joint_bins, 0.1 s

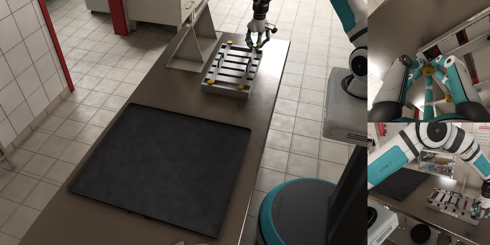R joints 45 48 80 0 52 -51, 510 -443 62, 0 0 -100, 99 11 0, 31, tips 0 -24 147, 22 -7 146, 14 19 147, -13 19 146, -22 -7 146. Torso joints 742. Base. Camera 296 1046 933, 28 -66 -69, -93 -36 -4

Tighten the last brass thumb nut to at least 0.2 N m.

128 128 128 128 128 88 50 128 128 128 128 128 128 128 128 128 128 128 128 128 128 128 128 128 128 128
